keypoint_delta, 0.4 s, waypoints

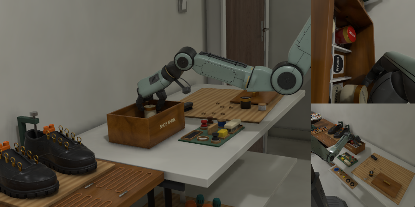R -43 390 1529, -8 79 61, -99 1 -14, 26, tips 20 25 148, 20 86 150, 8 54 75, -13 51 68. Base. Camera 481, -1 24 97, 100 5 0

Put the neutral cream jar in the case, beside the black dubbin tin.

R499527504483500499514500503t501518496i502482496m500500501r500500500 B500500500
